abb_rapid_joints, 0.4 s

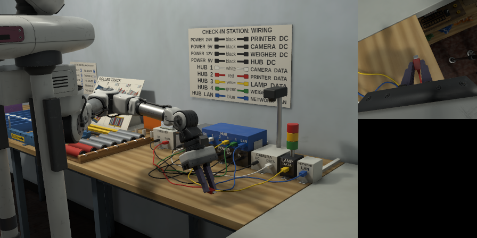R joints -38 91 96 128 -94 -55 14, 560 -272 48, -9 -49 -87, -98 19 0, 17. Torso joints 592. Base. Camera -360 -1030 523, 71 67 -21, 68 -73 -4
MoveAbsJ [-38.3,91.3,95.7,128.0,-94.1,-55.4,13.7], vmax, fine, tool0;
g_MoveTo 16.8;
Set_torso [591.6];
Set_base [0.0,0.0,0.0];

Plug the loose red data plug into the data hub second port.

MoveAbsJ [-45.0,95.6,92.3,129.2,-93.0,-54.9,0.7], vmax, fine, tool0;
g_MoveTo 0.0;
Set_torso [592.6];
